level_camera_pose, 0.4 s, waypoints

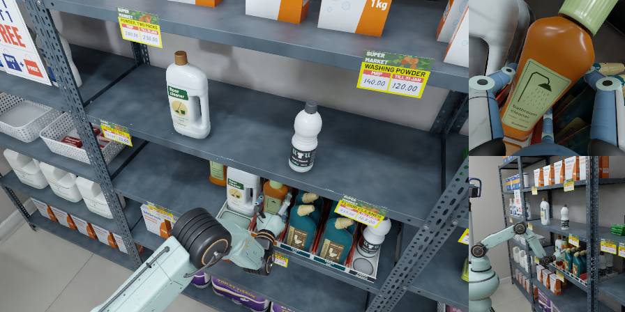R 153 930 753, 34 -1 94, 94 2 -34, 91, tips 0 -56 147, 43 29 147, -45 29 147. Base. Camera 1071, 0 69 72, 100 0 0
R538733438534499594594502466091t500500500i500500500m500500500 B500500500

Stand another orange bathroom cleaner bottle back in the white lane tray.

R538732438534499594594501466142t500476496i523512497m480511498
